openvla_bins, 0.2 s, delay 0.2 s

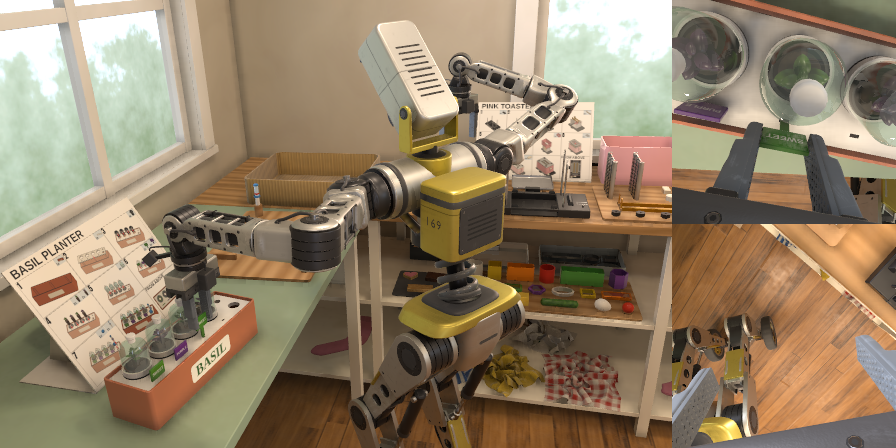R 361 -258 1762, 5 92 39, 81 -27 52, 110. L -277 191 1216, 7 92 39, 42 -38 82, 35. Base. Camera 1583, -6 -92 -39

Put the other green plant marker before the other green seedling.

128 128 128 128 128 128 255 128 131 129 128 128 128 55 128 128 128
